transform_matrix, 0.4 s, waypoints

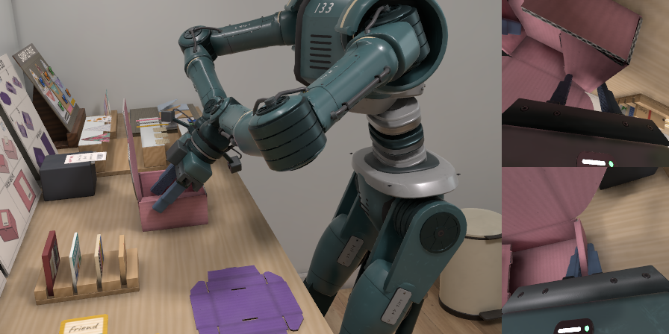R 458 -76 24, 70 2 -72, 2 -100 0, 9. L 458 90 61, 68 -17 -71, -3 97 -26, 48. Base. Camera 441 1186 451, -14 -94 -30, -99 16 -5
right matrix: 0.717 0.022 0.697 0.458 0.013 -1.000 0.019 -0.076 0.697 -0.005 -0.717 0.024; gripper: 0.009
left matrix: -0.728 -0.031 0.685 0.458 -0.199 0.966 -0.167 0.090 -0.656 -0.258 -0.709 0.061; gripper: 0.048
base: 0.000 0.000 0.000

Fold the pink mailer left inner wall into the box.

right matrix: 0.704 0.030 0.710 0.457 0.017 -1.000 0.025 -0.076 0.710 -0.005 -0.704 0.017; gripper: 0.008
left matrix: -0.705 -0.034 0.709 0.460 -0.047 0.999 0.002 0.093 -0.708 -0.032 -0.706 0.037; gripper: 0.045
